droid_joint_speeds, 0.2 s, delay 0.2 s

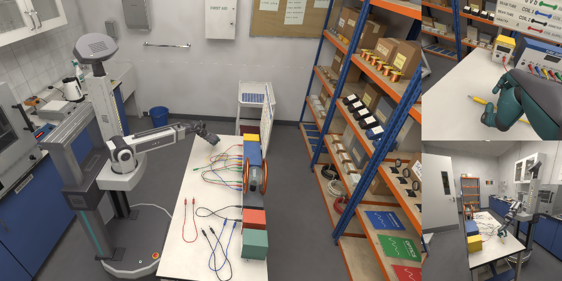R joints -39 85 42 -19 -45 65, 579 406 39, 7 41 -91, 99 -16 0, 8, tips 17 28 104, 18 67 105, 7 36 86, -9 31 79, -18 32 70. Torso joints 611. Base. Camera 645 -1098 1152, -5 81 -59, 100 6 1

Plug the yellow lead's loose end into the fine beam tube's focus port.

[0.01, -0.16, 0.042, 0.13, 0.20, 0.00, 0.96, -0.001, 0.017, -0.007, 0.002, -0.019, -0.009, 0.000, 0.000, 0.000, 0.000, -0.001, -0.005, 0.002, -0.001, -0.003, 0.000, 0.000, 0.000, 0.00]
